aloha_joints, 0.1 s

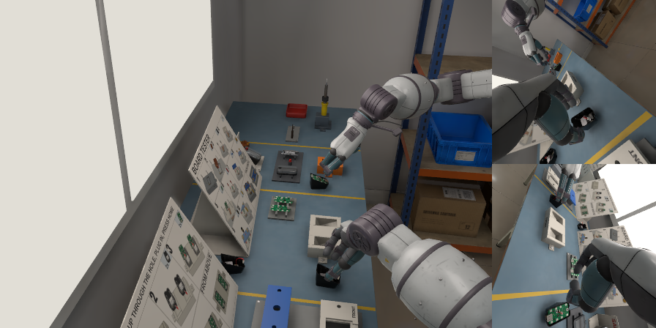R joints 63 59 -48 122 50 -58 -13, 671 -218 913, 37 -21 -90, 50 87 0, 6, tips 24 39 133, 27 78 135, 9 54 93. L joints 55 51 -39 115 75 -58 -62, 654 163 866, 45 -5 -89, 7 100 -2, 58, tips 21 -19 153, 30 -97 154, 6 -97 155. Torso joints 462. Base. Camera 709 1095 1660, 15 -86 -49, -99 -17 0
[0.964, 0.898, -0.689, 2.004, 1.311, -1.018, -1.077, 0.48, 0.021, -0.019, 0.153, 0.030, -0.097, 0.154, 0.006, -0.097, 0.155, 1.107, 1.027, -0.831, 2.138, 0.867, -1.018, -0.220, 0.05, 0.024, 0.039, 0.133, 0.027, 0.078, 0.135, 0.009, 0.054, 0.093, 0.462, 0.000, 0.000, 0.000]

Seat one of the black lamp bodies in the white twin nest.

[0.958, 0.880, -0.700, 1.971, 1.299, -1.003, -1.100, 0.49, 0.022, -0.019, 0.153, 0.030, -0.097, 0.154, 0.006, -0.097, 0.154, 1.107, 1.028, -0.831, 2.138, 0.867, -1.017, -0.220, 0.05, 0.024, 0.039, 0.133, 0.027, 0.078, 0.135, 0.009, 0.054, 0.092, 0.462, 0.000, 0.000, 0.000]
